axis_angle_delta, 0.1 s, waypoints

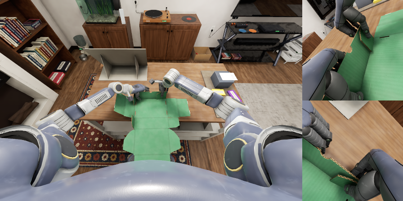R 504 -74 863, -27 2 -96, 96 12 -26, 3, tips 15 27 124, 19 46 124, 4 44 124, -12 47 120, -27 49 110. L 491 54 847, 1 -26 -97, -59 78 -21, 60, tips 12 -10 124, 21 -84 125, 4 -84 125, -12 -85 122, -27 -87 110. Base. Head 0 60. Camera 74 1 1483, 51 0 -86, 0 -100 0

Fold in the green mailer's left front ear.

right position: 0.0 -0.1 0.0; rotation: 0.07 -0.39 0.92 0.9; gripper: 0.0; thumb: 0.0 1.3 -0.3; index: 0.0 -0.8 -0.4; middle: 0.1 -0.3 -0.2; ring: 0.0 0.0 0.0; little: 0.0 0.0 0.0
left position: -0.5 -0.1 -0.9; rotation: -0.02 0.12 0.99 1.0; gripper: 6.0; thumb: 0.3 0.1 0.1; index: 0.0 0.1 0.0; middle: 0.0 0.0 0.0; ring: 0.0 0.0 0.0; little: 0.0 0.1 0.0
base: 0.0 0.0 0.0
head: 0.2 -0.1
